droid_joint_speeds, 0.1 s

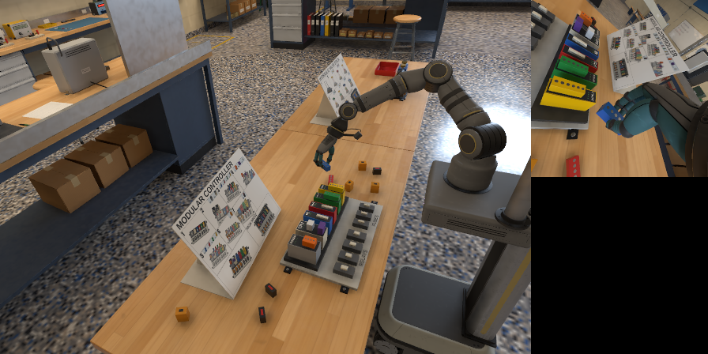R joints 48 54 64 95 -26 34 -44, 547 76 147, 1 0 -100, 56 83 1, 14, tips 14 25 104, 19 52 105, 4 52 105. Torso joints 582. Base. Camera 234 1105 889, 39 -70 -60, -89 -44 -7

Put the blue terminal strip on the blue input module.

[-0.51, 0.06, 0.07, -0.10, -0.05, 0.19, -0.13, 1.00, 0.000, 0.000, 0.000, 0.000, 0.000, 0.000, 0.000, 0.000, 0.000, 0.000, 0.000, 0.000, 0.00]
